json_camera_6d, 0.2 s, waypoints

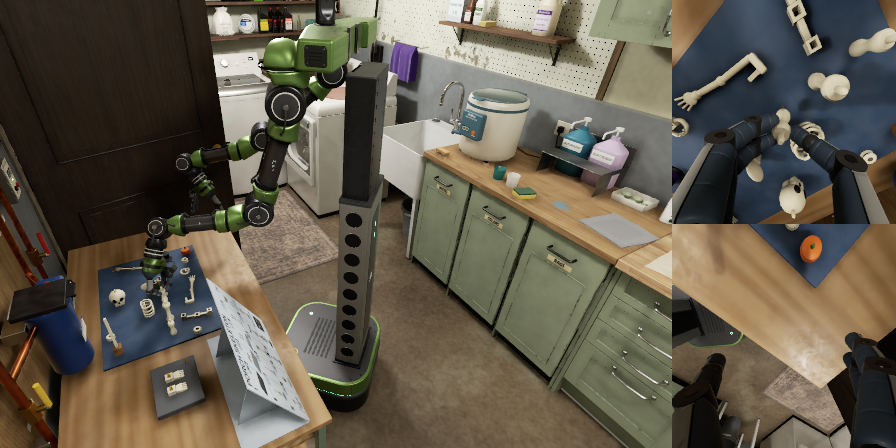R -562 -55 1700, -2 83 56, -96 -17 23, 126, tips 0 -75 146, 12 74 147, -12 74 147. L -625 237 1378, -2 83 56, -29 53 -80, 10, tips 0 14 144, 12 -14 147, -12 -14 146. Base. Camera 1069, 2 -83 -55
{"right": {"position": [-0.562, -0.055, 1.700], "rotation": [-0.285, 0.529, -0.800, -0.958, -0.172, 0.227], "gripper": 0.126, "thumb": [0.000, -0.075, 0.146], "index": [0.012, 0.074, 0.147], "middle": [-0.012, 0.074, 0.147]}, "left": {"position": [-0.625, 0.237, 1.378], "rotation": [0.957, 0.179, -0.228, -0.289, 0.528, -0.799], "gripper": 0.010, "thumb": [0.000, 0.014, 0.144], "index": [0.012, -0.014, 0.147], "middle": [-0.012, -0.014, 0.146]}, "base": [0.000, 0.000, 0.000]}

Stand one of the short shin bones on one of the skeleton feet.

{"right": {"position": [-0.562, -0.055, 1.699], "rotation": [-0.285, 0.528, -0.800, -0.958, -0.173, 0.227], "gripper": 0.126, "thumb": [0.000, -0.075, 0.146], "index": [0.012, 0.074, 0.147], "middle": [-0.012, 0.074, 0.147]}, "left": {"position": [-0.624, 0.237, 1.378], "rotation": [0.958, 0.184, -0.220, -0.285, 0.525, -0.802], "gripper": 0.000, "thumb": [0.000, -0.001, 0.138], "index": [0.012, 0.000, 0.141], "middle": [-0.012, -0.002, 0.141]}, "base": [0.000, 0.001, 0.000]}
